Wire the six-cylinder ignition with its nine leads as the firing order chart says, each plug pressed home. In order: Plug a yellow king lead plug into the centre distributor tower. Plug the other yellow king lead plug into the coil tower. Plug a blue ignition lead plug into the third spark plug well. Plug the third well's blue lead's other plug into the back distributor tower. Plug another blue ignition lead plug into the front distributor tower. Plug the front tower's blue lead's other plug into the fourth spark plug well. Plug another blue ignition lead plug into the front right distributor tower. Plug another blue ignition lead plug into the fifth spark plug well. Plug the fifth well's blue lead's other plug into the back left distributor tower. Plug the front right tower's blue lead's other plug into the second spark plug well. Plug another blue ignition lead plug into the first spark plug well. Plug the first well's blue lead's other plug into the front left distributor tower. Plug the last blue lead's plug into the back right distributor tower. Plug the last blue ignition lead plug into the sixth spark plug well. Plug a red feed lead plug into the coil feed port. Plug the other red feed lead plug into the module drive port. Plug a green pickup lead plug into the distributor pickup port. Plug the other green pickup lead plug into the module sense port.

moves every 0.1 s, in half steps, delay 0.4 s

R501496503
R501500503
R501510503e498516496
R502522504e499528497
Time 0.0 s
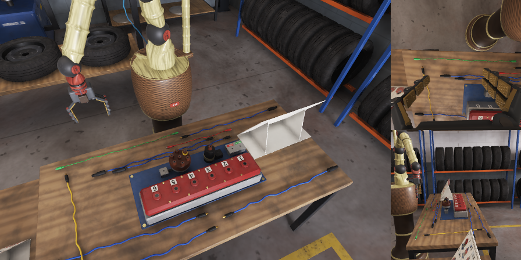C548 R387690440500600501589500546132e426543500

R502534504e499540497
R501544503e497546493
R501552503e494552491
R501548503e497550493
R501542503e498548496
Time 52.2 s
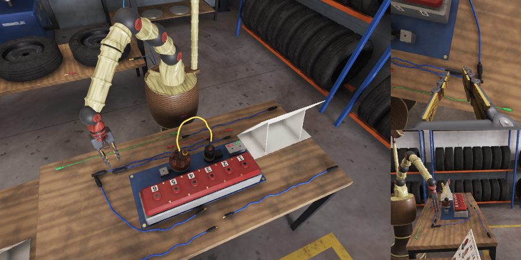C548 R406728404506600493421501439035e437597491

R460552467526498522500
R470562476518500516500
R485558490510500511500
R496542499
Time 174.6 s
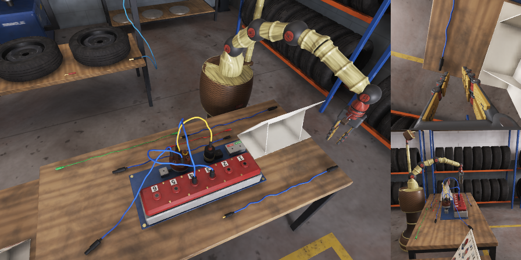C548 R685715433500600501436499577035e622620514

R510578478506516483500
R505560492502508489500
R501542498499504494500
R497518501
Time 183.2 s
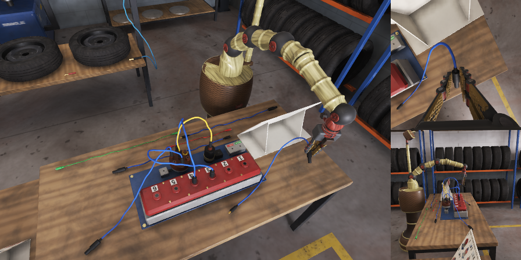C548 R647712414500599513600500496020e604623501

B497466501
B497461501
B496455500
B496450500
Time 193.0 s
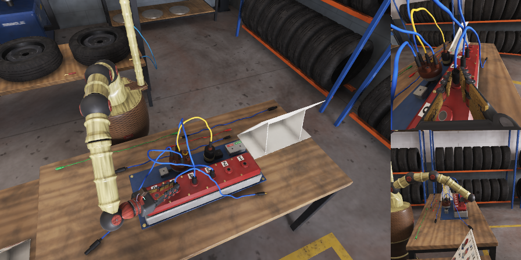C548 R485724368570534564568500426020e412644411

R501528506
R501532506
R502498501500500500500
R501498503498500503500
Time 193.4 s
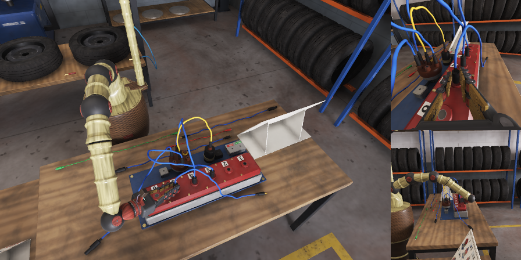C548 R485725368570533564568500426020e412646410

hold
hold
hold
hold
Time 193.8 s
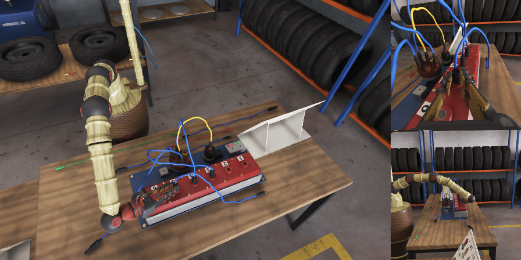C548 R485725368570532564568500426020e412648410

hold
R498496506
R498492506
R498492506499500502500
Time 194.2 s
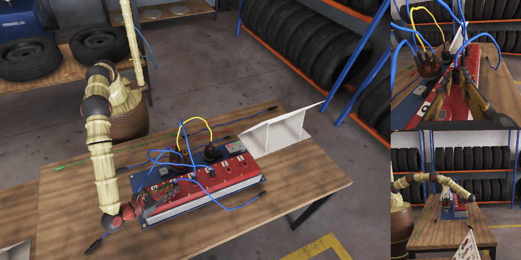C548 R485725368569533564568500427020e412646411

R498492506499500502500
hold
hold
hold
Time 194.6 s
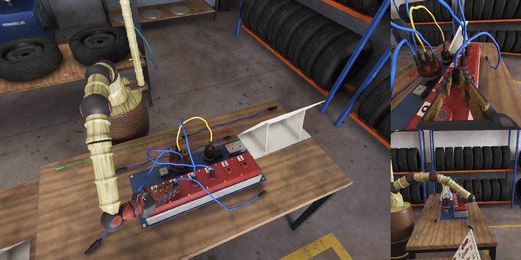C548 R485725368570534563567500426020e412644411

R498496503
R498500503502498501510
R498500503502498501508
hold
hold
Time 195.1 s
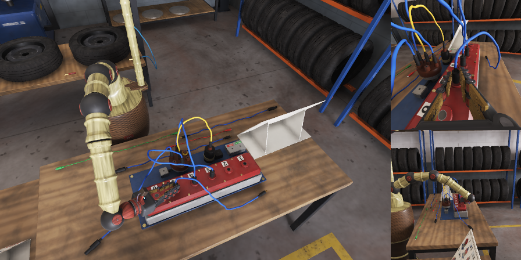C548 R485725368570535563567500426020e412643411

hold
R501496503500500500500
hold
hold
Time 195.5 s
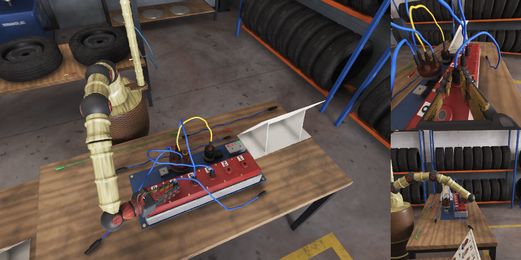C548 R485725369569535563568500426023e412644411

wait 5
R483492486499500502500
R464486467496498502500
R444476447490494508500
R433468438485488516500
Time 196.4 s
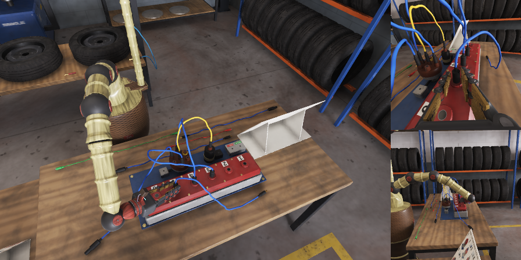C548 R485725369569534564568500426028e412644411

R438460438474480526500
R450460448465472532500
R468460460457468534500
R481462471455466533500
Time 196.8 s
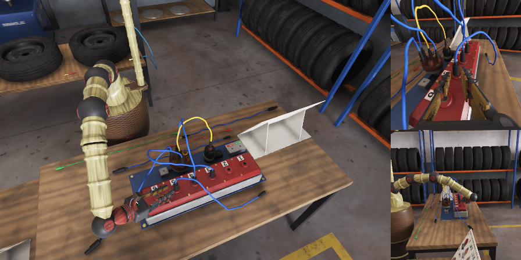C548 R477723360566540564570500428028e409647409

R491458480454462527500
R497456486457458522500
R502452489460452517500
R505454492462448514500
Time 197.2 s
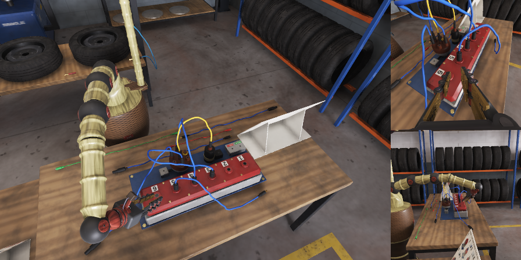C548 R467715349542567561582500443028e410649408

R509452494466444509500
R511452498468444505500
R516452498470442502500
R516450498472440499500
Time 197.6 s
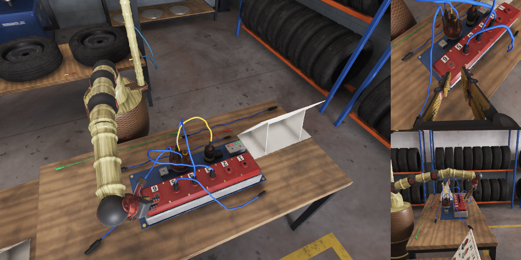C548 R467707344514587546596500471028e419643411

R517450499474440495500
R517452499477440495500
R517454499481446492500
R514462500485452493500
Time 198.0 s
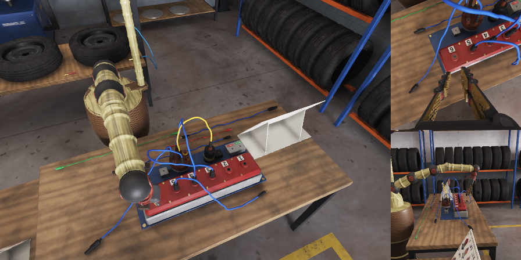C548 R470698342497596528599500511028e426632418

R510470499490464493500
R506478502493474496500
R501488503
hold
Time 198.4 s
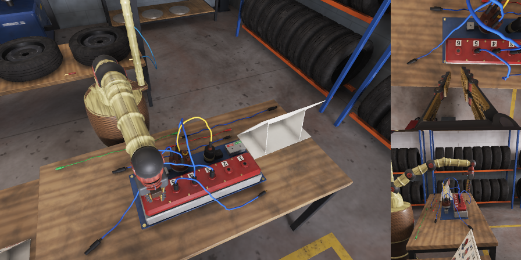C548 R474689342493599512587500549028e429620427

R496496502500500500500
hold
R496496502
B500504500
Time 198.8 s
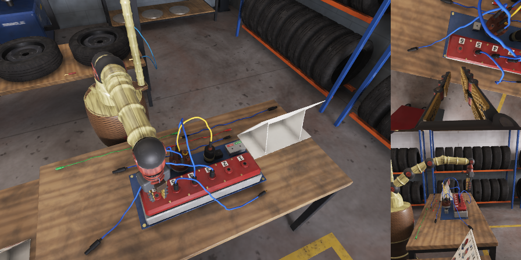C548 R476686341494600507578500562028e429615430

B501512500
B502521500
B504530500
B504538500
B505545500
B506552501
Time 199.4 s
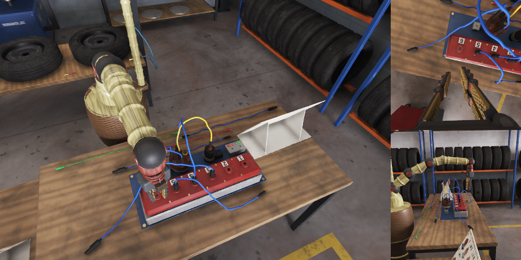C548 R477685342495600507578500562028e431615431

B506559501
B506564501
B507568500
B508571501
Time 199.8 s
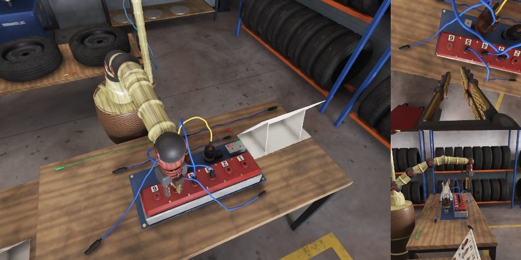C548 R491686347494600507578500562028e444615436

B508574501
B508574501
B508574500
B508573501
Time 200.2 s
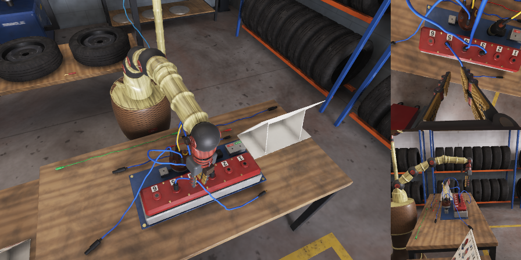C548 R515686357494600507578500563028e468615446

B507570501
B507566501
B506562500
B506557500
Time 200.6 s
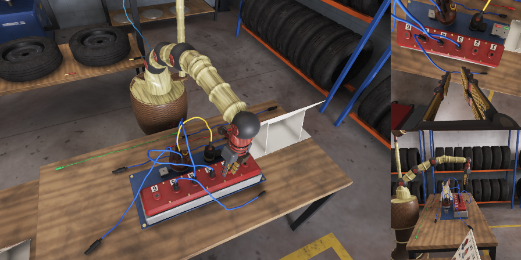C548 R544686369494600507578500563028e497615458

B505550500
B505542501
B504534500
B503526500
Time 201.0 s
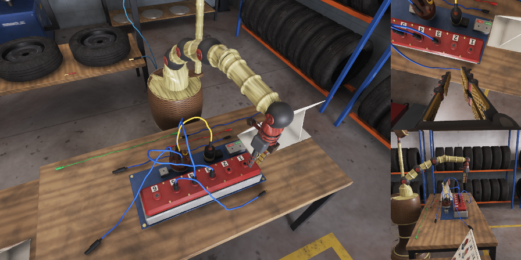C548 R570686380494600507578500563028e523615468

B501517500
B501508500
hold
hold
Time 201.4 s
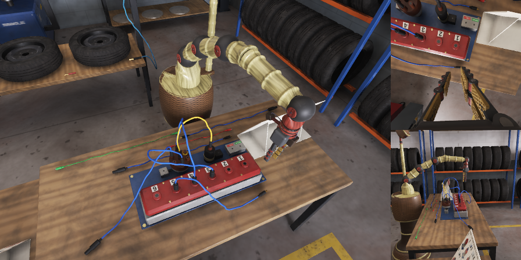C548 R587686387494600507578500563028e539615475

hold
hold
hold
hold
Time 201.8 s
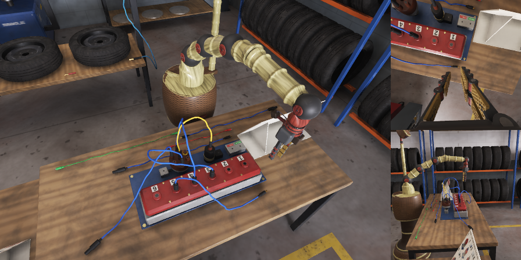C548 R591685389494600507578500563028e544615477

hold
R506514509498490499500
R517530514497478498500
R522546514494460494500
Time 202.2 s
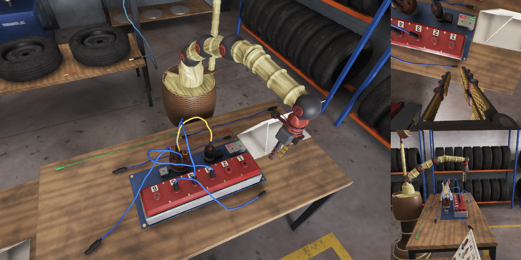C548 R592686389494600507578500563028e544615477

R515554507494448491500
R506568499494440491500
R498578489494438491500
R491588480495440490500
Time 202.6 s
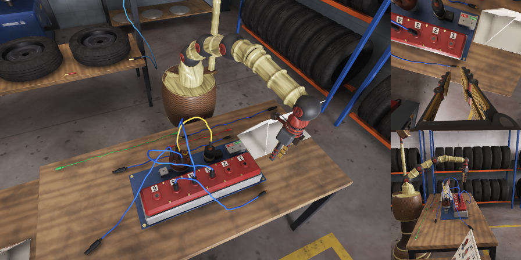C548 R593689390494600506573500568028e545614478

R488592475498442489500
R487592472499442487500
R485586471497442486500
R486578477500440486500
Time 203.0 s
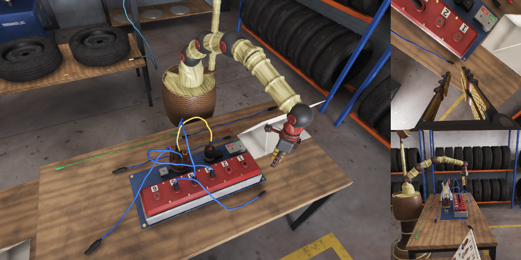C548 R596703389499600500540500592028e544613480

R488568482500440486500
R491566485502440487500
R492568487502442489500
R494574491503454492500
